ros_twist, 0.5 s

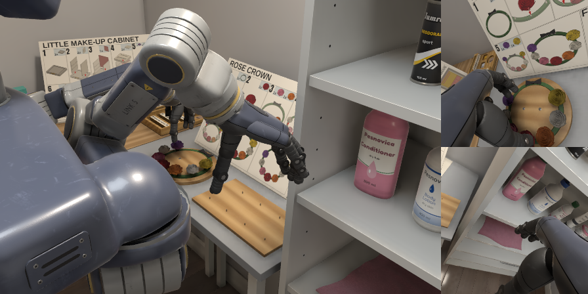R 300 -210 337, 0 0 -100, 91 -42 0, 96, tips 15 -12 123, 21 106 124, 4 106 125, -13 107 122, -28 104 102. L 597 265 148, 1 0 -100, -94 -35 -1, 71, tips 15 -3 125, 24 -90 126, 6 -90 126, -10 -40 66, -22 -40 59. Base. Camera -132 -530 678, 66 59 -48, 67 -75 0

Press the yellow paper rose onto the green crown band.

right_twist: {linear: {x: 0.000, y: 0.001, z: 0.000}, angular: {x: 0.00, y: 0.00, z: 0.00}}
right_gripper: {position: 0.096}
right_thumb: {thumb_x: 0.000, thumb_y: 0.000, thumb_z: 0.000}
right_index: {index_x: 0.000, index_y: 0.000, index_z: 0.000}
right_middle: {middle_x: 0.000, middle_y: 0.000, middle_z: 0.000}
right_ring: {ring_x: 0.000, ring_y: 0.000, ring_z: 0.000}
right_little: {little_x: 0.000, little_y: 0.000, little_z: 0.000}
left_twist: {linear: {x: -0.095, y: 0.081, z: 0.042}, angular: {x: 0.01, y: 0.00, z: -0.31}}
left_gripper: {position: 0.071}
left_thumb: {thumb_x: 0.000, thumb_y: 0.000, thumb_z: 0.000}
left_index: {index_x: 0.000, index_y: 0.000, index_z: 0.000}
left_middle: {middle_x: 0.000, middle_y: 0.000, middle_z: 0.000}
left_ring: {ring_x: 0.000, ring_y: 0.000, ring_z: 0.000}
left_little: {little_x: 0.001, little_y: 0.002, little_z: 0.001}
cmd_vel: {linear: {x: 0.000, y: 0.000}, angular: {z: 0.000}}
